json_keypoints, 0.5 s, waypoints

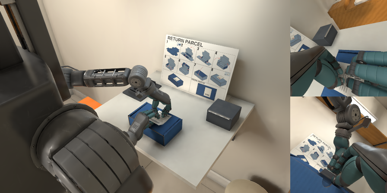R 453 15 914, 89 -4 -45, 45 2 89, 21, tips 15 28 125, 21 64 126, 4 64 125, -12 64 122. L 511 14 900, -6 7 -100, -69 71 9, 9, tips 15 -34 124, 21 -57 125, 4 -58 125, -13 -60 122. Base. Camera -43 -448 1525, 58 57 -58, 66 -74 -8
{"right": {"points": [346.3, 19.4, 967.7, 443.9, 14.3, 895.1, 462.6, 15.2, 932.0], "thumb": [15.5, 27.7, 125.5], "index": [20.8, 64.2, 125.8], "middle": [4.3, 64.0, 125.0], "ring": [-12.4, 64.0, 121.6]}, "left": {"points": [519.0, 5.5, 1019.1, 501.5, 24.1, 901.0, 521.4, 3.6, 898.3], "thumb": [14.9, -33.9, 124.2], "index": [20.8, -57.0, 124.7], "middle": [4.0, -58.2, 124.8], "ring": [-12.7, -60.5, 122.0]}, "base": [0.0, 0.0, 0.000]}

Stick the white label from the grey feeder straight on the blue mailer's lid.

{"right": {"points": [333.5, 19.3, 970.6, 434.4, 14.6, 904.6, 446.3, 15.2, 927.8], "thumb": [14.8, 32.9, 123.5], "index": [20.8, 64.1, 125.8], "middle": [4.3, 64.0, 124.9], "ring": [-12.4, 63.2, 121.6]}, "left": {"points": [517.6, 6.8, 1007.5, 493.8, 31.7, 890.6, 523.6, 1.2, 885.9], "thumb": [14.8, -34.1, 124.3], "index": [21.9, -74.6, 128.5], "middle": [3.0, -68.2, 128.8], "ring": [-12.7, -59.7, 122.0]}, "base": [-0.1, 0.0, 0.000]}
